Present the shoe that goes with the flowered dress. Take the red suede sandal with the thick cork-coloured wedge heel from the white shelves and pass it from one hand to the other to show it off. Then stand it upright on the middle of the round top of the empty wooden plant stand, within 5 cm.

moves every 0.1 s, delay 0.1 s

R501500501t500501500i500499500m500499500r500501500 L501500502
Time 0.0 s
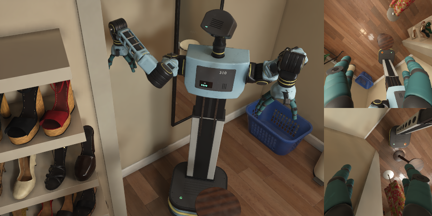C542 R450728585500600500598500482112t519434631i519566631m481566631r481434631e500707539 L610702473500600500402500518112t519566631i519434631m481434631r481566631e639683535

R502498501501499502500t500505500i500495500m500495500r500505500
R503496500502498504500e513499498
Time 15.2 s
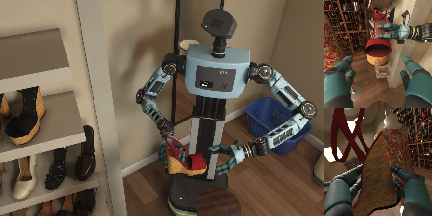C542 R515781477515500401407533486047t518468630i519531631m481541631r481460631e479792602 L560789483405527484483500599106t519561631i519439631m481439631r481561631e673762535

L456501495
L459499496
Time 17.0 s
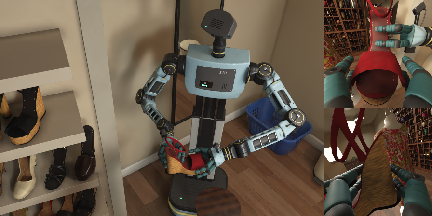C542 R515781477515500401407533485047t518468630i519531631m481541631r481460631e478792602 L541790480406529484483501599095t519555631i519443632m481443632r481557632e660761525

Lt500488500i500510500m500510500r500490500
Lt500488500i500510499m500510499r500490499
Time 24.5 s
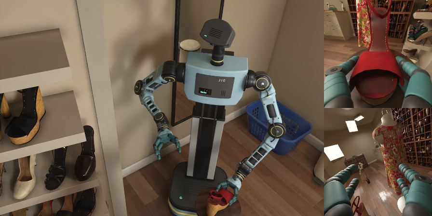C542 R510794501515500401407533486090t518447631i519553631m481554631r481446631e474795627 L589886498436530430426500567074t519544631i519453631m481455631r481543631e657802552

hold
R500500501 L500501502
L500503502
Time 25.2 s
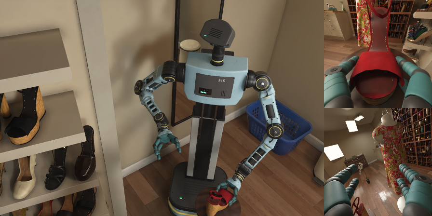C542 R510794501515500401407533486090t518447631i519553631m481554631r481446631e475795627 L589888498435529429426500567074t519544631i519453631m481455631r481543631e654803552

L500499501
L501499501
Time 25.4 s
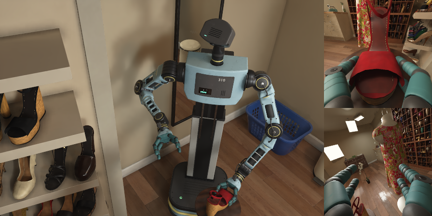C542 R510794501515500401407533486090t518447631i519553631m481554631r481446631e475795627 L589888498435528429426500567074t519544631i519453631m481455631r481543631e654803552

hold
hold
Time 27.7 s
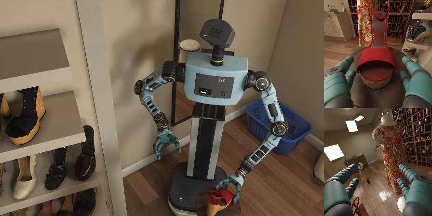C542 R510794501515500401407533485090t518447631i519553631m481554631r481446631e475796627 L596884506436529429426500567103t519560631i519440632m481440632r481560631e664800555

L539472542
L538468542
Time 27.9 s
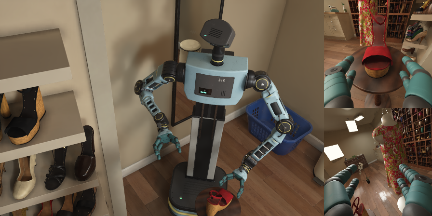C542 R510794501515500401407533485090t518447631i519553631m481554631r481446631e475796627 L601881511436529429426500567103t519560631i519440632m481440632r481560631e667798556

L535468539
L531470534
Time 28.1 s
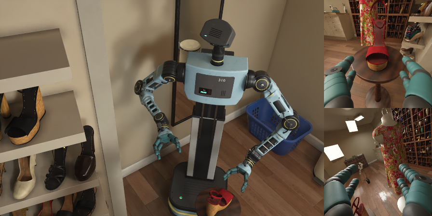C542 R510794501515500401407533485090t518447631i519553631m481554631r481446631e475796627 L607876517436530429426500567103t519560631i519440632m481440632r481560631e675793559

L524475527
L518481520
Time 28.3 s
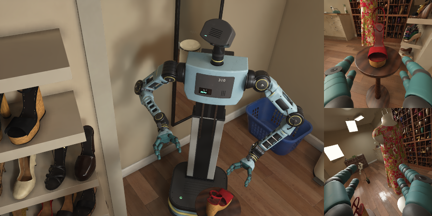C542 R510794501515500401407533485090t518447631i519553631m481554631r481446631e475796627 L611872523436530429426500567103t519560631i519440632m481440632r481560631e680788561

L511488513
hold
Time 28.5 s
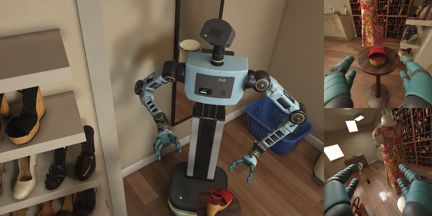C542 R510794501515500401407533486090t518447631i519553631m481554631r481446631e475796627 L614869526436529429426500567103t519560631i519440632m481440632r481560631e683785562

L502497503
hold
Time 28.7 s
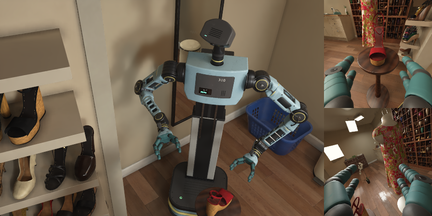C542 R510794501515500401407533486090t518447631i519553631m481554631r481446631e475796627 L615868527436529429426500567103t519560631i519440632m481440632r481560631e684784563

L500499501
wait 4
L499501501
hold
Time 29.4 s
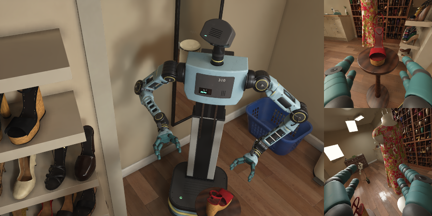C542 R510794501515500401407533486090t518447631i519553631m481554631r481446631e474796627 L615868527435529429426500567103t519560631i519440632m481440632r481560631e684784563

hold
L500500500
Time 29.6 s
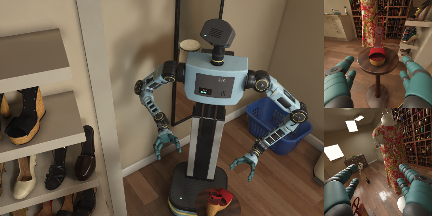C542 R510794501515500401407533486090t518447631i519553631m481554631r481446631e474796627 L615868527435529429426500567103t519560631i519440632m481440632r481560631e684784563

hold
hold
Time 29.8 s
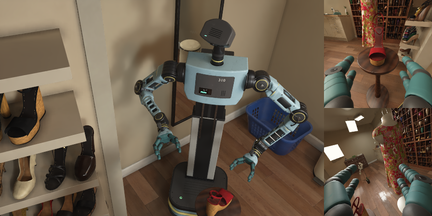C542 R510794501515500401407533486090t518447631i519553631m481554631r481446631e474796627 L615868527435529429426500567103t519560631i519440632m481440632r481560631e684784563

hold
hold
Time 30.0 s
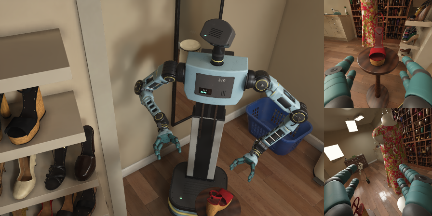C542 R510794501515500401407533486090t518447631i519553631m481554631r481446631e474796627 L615868527435529429426500567103t519560631i519440632m481440632r481560631e684784563

hold
hold
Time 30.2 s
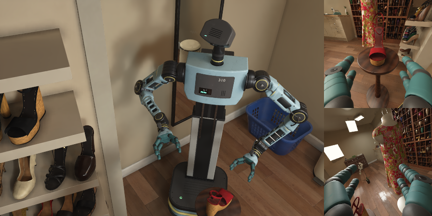C542 R510794501515500401407533486090t518447631i519553631m481554631r481446631e474796627 L615868527435529429426500567103t519560631i519440632m481440632r481560631e684784563

done
